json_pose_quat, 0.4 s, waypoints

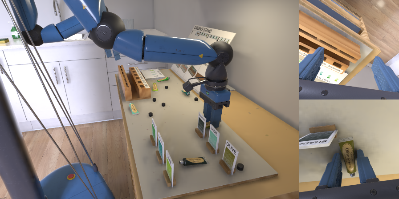R 480 -498 27, 0 1 -100, 31 95 1, 31. L 434 138 141, 17 -3 -99, 0 100 -3, 94. Base. Camera -3 -861 387, 50 75 -43, 83 -56 -3
{"right": {"position": [0.480, -0.498, 0.027], "rotation": [0.001, 0.156, 0.988, 0.003], "gripper": 0.031}, "left": {"position": [0.434, 0.138, 0.141], "rotation": [0.083, 0.000, 0.996, -0.017], "gripper": 0.094}, "base": [0.000, 0.000, 0.000]}

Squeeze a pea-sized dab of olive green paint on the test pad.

{"right": {"position": [0.480, -0.498, 0.022], "rotation": [0.001, 0.156, 0.988, 0.002], "gripper": 0.027}, "left": {"position": [0.434, 0.139, 0.141]}}
